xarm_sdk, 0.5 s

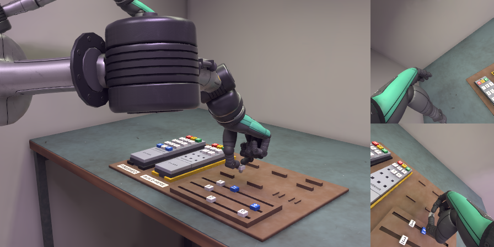R 602 -295 56, 0 0 -100, 100 -3 0, 2, tips 18 33 106, 18 58 108, 7 44 66, -9 41 59, -21 40 53. L 701 126 280, 0 0 -100, -100 0 0, 96, tips 15 12 123, 21 -106 124, 4 -106 125, -13 -107 122, -28 -104 102. Base. Camera -55 -800 378, 67 69 -26, 71 -70 -1
right.set_servo_cartesian([601.6, -294.8, 56.5, -180.0, -0.1, 88.2])
right.set_gripper_position(22)
right.move_thumb(17.7, 33.3, 106.4)
right.move_index(18.5, 57.9, 108.3)
right.move_middle(6.8, 43.7, 66.0)
right.move_ring(-9.5, 41.1, 58.9)
right.move_little(-21.1, 40.0, 53.4)
left.set_servo_cartesian([701.4, 125.9, 279.6, 180.0, 0.0, -90.0])
left.set_gripper_position(850)
left.move_thumb(15.1, 12.0, 123.1)
left.move_index(21.1, -105.7, 124.2)
left.move_middle(4.0, -106.3, 125.3)
left.move_ring(-12.5, -106.9, 121.6)
left.move_little(-28.1, -104.5, 102.2)
base.move(0.0, 0.0, 0.0)

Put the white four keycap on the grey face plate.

right.set_servo_cartesian([643.3, -183.7, 56.1, -180.2, -0.2, 88.2])
right.set_gripper_position(5)
right.move_thumb(17.8, 36.0, 104.5)
right.move_index(18.9, 53.4, 106.0)
right.move_middle(6.8, 44.7, 64.2)
right.move_ring(-10.0, 41.6, 57.9)
right.move_little(-21.1, 40.9, 52.6)
left.set_servo_cartesian([701.1, 125.7, 279.9, 180.0, 0.0, -90.0])
base.move(0.1, 0.0, 0.0)
